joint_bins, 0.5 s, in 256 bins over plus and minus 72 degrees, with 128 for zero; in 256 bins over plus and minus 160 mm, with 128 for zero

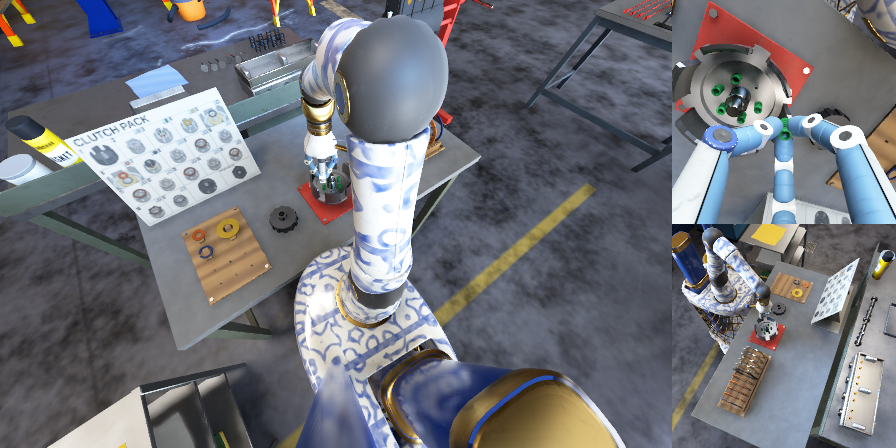R joints 5 10 -4 115 4 62 -109, 409 -43 164, -11 6 -99, -13 99 8, 6, tips 0 -10 146, 10 6 146, -10 6 146. Torso joints 533. Base. Camera -3 122 688, 42 -21 -88, -45 -89 0

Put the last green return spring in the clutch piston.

128 138 120 128 131 119 118 0 128 128 128 128 128 128 128 128 128 128 128 128 128
